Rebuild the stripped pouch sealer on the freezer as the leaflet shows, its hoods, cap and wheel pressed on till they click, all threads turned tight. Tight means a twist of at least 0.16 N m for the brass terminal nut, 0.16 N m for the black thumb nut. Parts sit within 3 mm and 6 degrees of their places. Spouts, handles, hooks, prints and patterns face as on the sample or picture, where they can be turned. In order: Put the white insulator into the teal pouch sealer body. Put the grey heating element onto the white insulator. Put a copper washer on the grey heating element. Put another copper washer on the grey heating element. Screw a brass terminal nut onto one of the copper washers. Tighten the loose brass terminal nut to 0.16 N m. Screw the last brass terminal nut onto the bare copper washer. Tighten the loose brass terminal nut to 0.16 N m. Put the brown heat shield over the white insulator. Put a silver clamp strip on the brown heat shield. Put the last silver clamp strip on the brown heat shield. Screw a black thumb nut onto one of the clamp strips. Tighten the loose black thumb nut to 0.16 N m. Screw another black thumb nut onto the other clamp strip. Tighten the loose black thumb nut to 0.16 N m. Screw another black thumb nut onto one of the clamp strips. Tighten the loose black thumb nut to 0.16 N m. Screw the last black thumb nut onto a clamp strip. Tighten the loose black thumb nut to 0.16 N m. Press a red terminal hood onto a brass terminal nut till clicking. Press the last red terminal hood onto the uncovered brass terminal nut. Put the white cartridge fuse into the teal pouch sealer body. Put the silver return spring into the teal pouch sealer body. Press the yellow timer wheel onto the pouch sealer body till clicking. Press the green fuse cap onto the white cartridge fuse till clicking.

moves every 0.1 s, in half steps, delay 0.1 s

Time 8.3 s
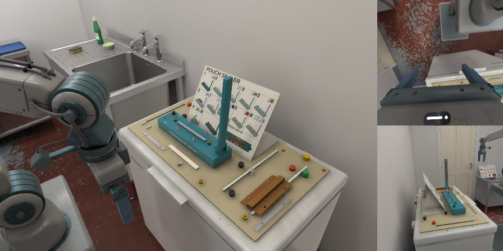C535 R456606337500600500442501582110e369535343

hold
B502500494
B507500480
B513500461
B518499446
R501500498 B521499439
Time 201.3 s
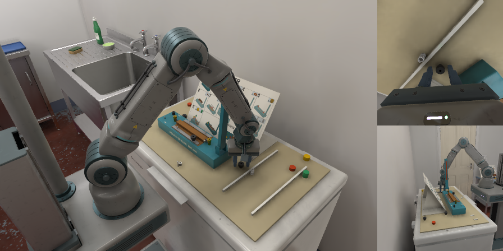C535 R540684439502599517400501505021e493556405

hold
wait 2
R495484496503500500500
R492468491505500496500
R477464480512500491500
R462466471518500486500
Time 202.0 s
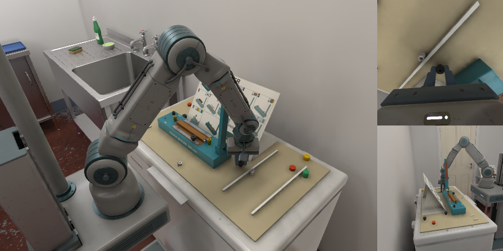C535 R539680437504598520400503505021e489551400

R441460468521502486500
R424452475520506490500
R412452494514508495500
R410456513506508499500
R412462534503508502500
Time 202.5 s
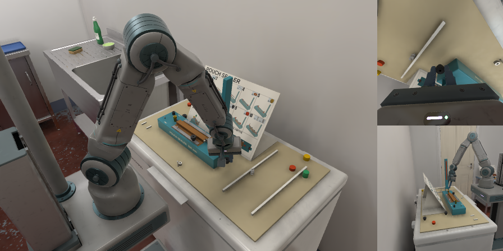C535 R520668432514593533401511511021e469540385

R416468549502506504500
R427476565499504504500
R441482578495502506500
R465488586492500507500
R489492589490498507500
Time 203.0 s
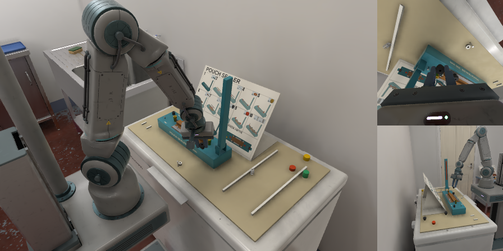C535 R500661449513594531401508515021e455535397

R509498592487496508500
R522502591486496509500e550526557
R527506580488498509500e553530552
R528510566490498507500
R522516547492498504500
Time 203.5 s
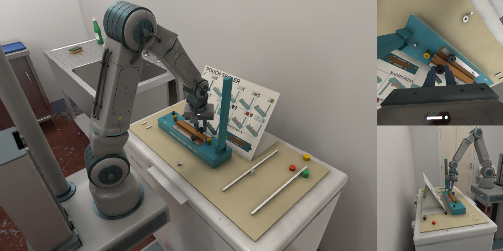C535 R505662473504598519401502511021e467542412

R514522531496498502500
R508516513499498502500
hold
hold
hold
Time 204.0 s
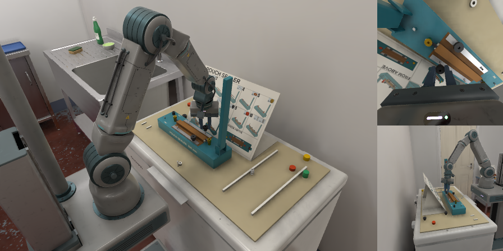C535 R507665477502599517401501510021e471545416

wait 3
R500502500
R500506500
R500508500
R500508500
R500508500
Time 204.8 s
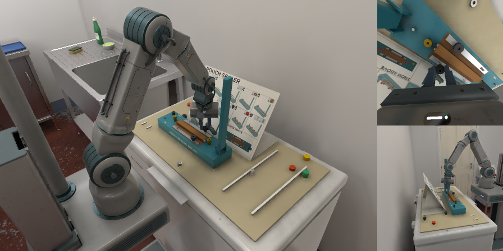C535 R507666477502599517401501510021e472545417

R500510500
R500510500
R500508500
hold
hold
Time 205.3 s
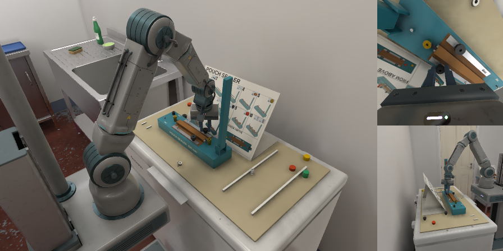C535 R507668477503599517401501510021e473546418

R500502500500500500510
hold
hold
hold
R500498500497500500500
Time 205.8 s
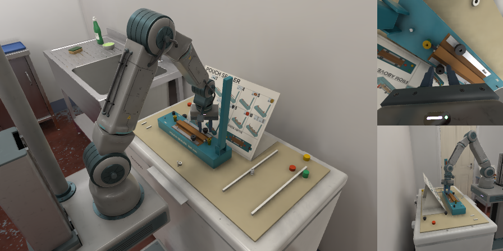C535 R507669477502599517401501510031e473546418

R500496500490500500500
R500496500486500502500
R499498502486500502500
R500502500484500501500
R500504500484500501500
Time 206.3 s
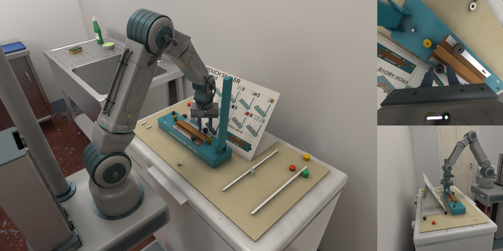C535 R507668477501600504401501510031e472548423

R500504500487500500500
hold
hold
hold
R500502500502460501500
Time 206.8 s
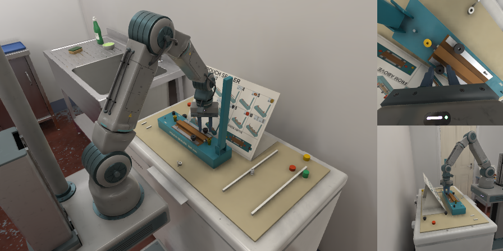C535 R507669477501600500401501510031e472549425

R500502500502422501500
R501500498500406500500
R500500500500404500500
R500500500500406500500
R500500500500406500500
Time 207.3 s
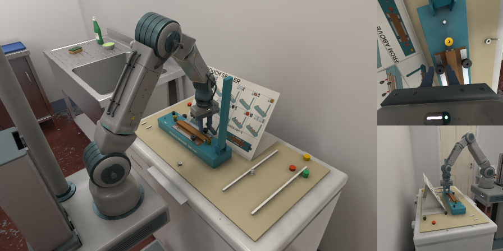C535 R507669477501600500431501428031e478550420

R500500500500406500500
R500500500500406500500
R500500500500404500500
R500500500500404500500
R500500500500406500500
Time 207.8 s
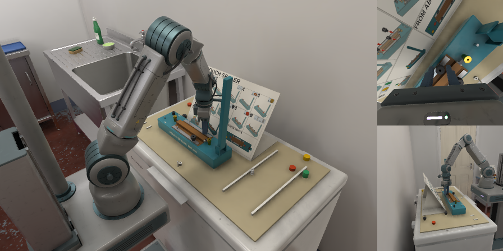C535 R507669477501600500505500400031e485552415

R500500500500412500500
R501500498500446500500
R501500498500480500483
hold
hold
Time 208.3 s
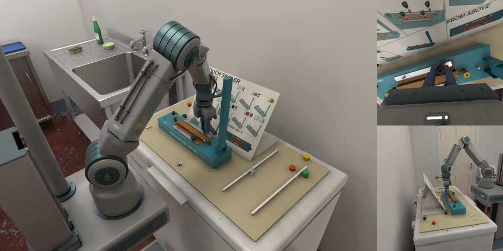C535 R507669477501600500546499411022e489554413

hold
R500500500500508500491
R500500500500546500500
R500500500500586500500
R500500500500604500500
R500500500500608500500
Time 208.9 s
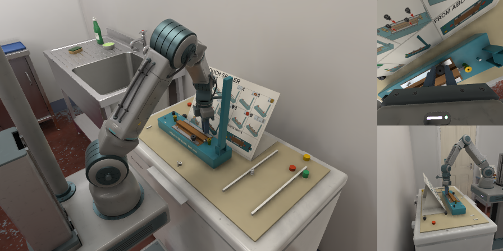C535 R507669477501600500504500400022e484552416

R500500500500608500500
R500500500500606500500
R500500500500606500500
R500500500500608500500
R500500500500608500500
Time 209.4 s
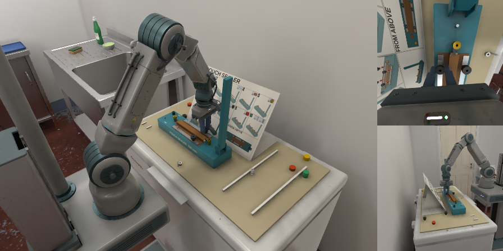C535 R507669477500600500412500452022e477550422

R500500500500606500500
R500500500500606500500
R500500500500606500500
R500500500500608500500
R500500500500608500500
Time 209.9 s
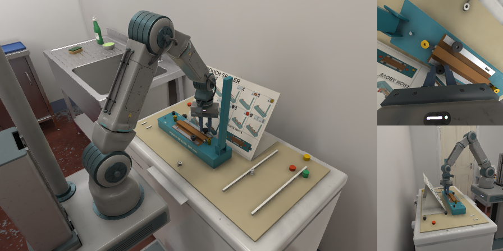C535 R507669477500600500412500548022e470549427

R500500500500606500500
R500500500500606500500
R500500500500608500500
R500500500500608500500
R500500500500606500500
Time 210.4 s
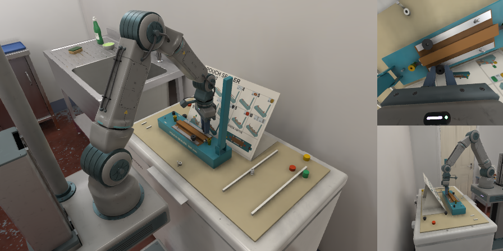C535 R507669477500600501484500599022e464548433

R500500500500606500500
R500500500499608502500
R500500500499608502500
R500500500499606502500
R500500500499606502500
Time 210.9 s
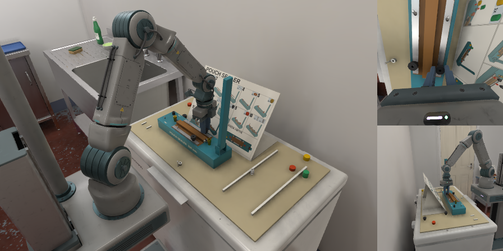C535 R507669477501600500575499566022e457550439

R500502500500608500500
R500502500500608500500
R500502500499606502500
R500502500500606500500
R500502500500608500500
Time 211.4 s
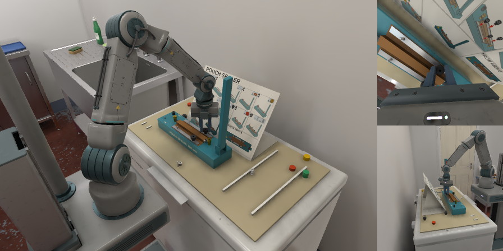C535 R507669477500600500596500472022e450552445

R500502500502600501500
R500500500500562500500
R500500500500522500500
hold
hold
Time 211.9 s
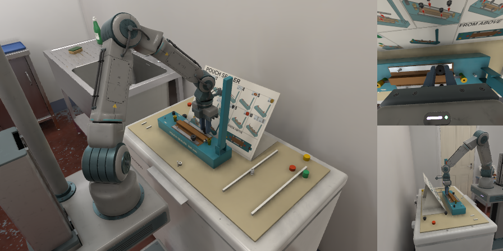C535 R507669477500600500565500424022e446554449

R500500500502500501510
R500500500502500501508
hold
hold
R500500500500476500500
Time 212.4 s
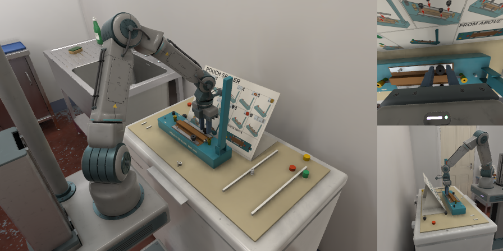C535 R507669477500600500566500425030e446554449

R501500498500432500500
R501500498500402500500
R500500500500394500500
R500500500500394500500
R500498500500392500500
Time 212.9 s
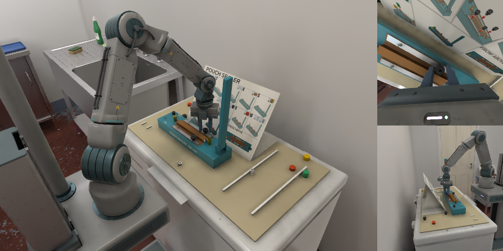C535 R507669477500600500600500496030e452551443

R500498500500392500500
R500500500500394500500
R500500500502394501500
R501500498502392501500
R501500498500392500500
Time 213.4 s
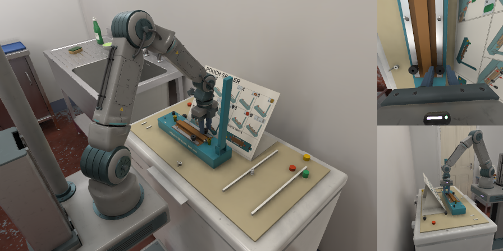C535 R507669477500600500556500583030e459549437

R500500500500394500500
R499500502500394500500
R500500500500394500500
R500500500500392500500
R500500500500392500500
